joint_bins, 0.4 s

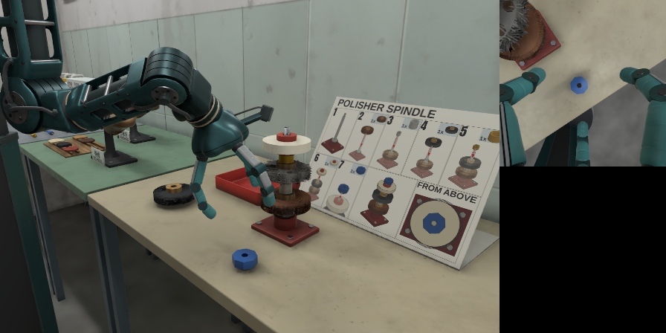R joints 19 -10 118 46 -89 88, 404 -10 143, 35 -1 -94, -28 -96 -10, 112, tips 0 -64 152, 56 32 152, -56 32 152. Torso joints 833. Base. Camera 433 -603 389, -3 95 -31, 100 3 -1

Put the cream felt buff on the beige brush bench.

102 145 173 127 112 186 194 128 128 128 128 128 128 128 128 128 128 128 128 128
